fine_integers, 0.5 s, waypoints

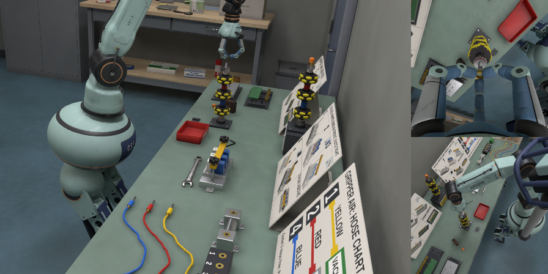R 374 278 294, -1 0 -100, -99 -14 1, 12, tips 0 -14 132, 12 7 132, -12 7 132. Base. Camera 634 -1489 755, -16 89 -42, 97 21 8
37448,27817,29372,23641,-20609,-98,1164,0,-1357,13154,1198,665,13155,-1243,683,13170,0,0,0

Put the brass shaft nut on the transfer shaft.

37430,27821,27519,23660,-20625,-75,0,0,-113,12276,-476,-317,11773,469,-324,11755,9,-3,-2
